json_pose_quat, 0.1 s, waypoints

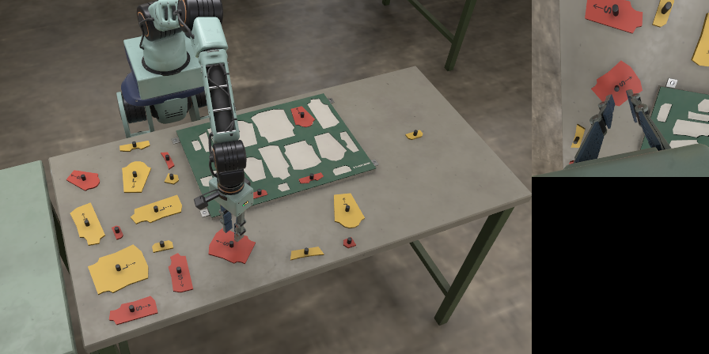R 636 13 51, 0 0 -100, -90 -44 0, 30. Base. Camera 1439 -222 1222, -61 24 -76, 35 93 2
{"arm": {"position": [0.636, 0.013, 0.051], "rotation": [0.000, -0.847, 0.531, 0.003], "gripper": 0.030}, "base": [0.000, 0.000, 0.000]}

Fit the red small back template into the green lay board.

{"arm": {"position": [0.647, 0.004, 0.044], "rotation": [0.001, -0.848, 0.529, -0.002]}}
